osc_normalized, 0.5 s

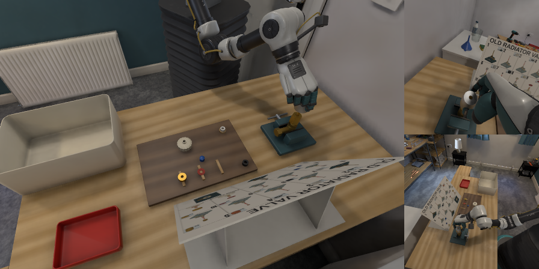R 625 -303 165, 23 26 -94, 80 -59 4, 22, tips 15 20 124, 15 69 125, 6 45 63, -10 41 56, -22 41 52. Base. Camera 703 -825 584, -41 45 -79, 75 67 -1

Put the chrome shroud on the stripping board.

[-0.067, -0.074, 0.299, 0.002, -0.001, -0.057, 0.86, 0.000, 0.000, 0.000, 0.000, 0.000, 0.000, 0.000, 0.000, 0.000, 0.002, 0.011, -0.002, 0.000, 0.000, 0.000, 0.000, 0.000, 0.000]
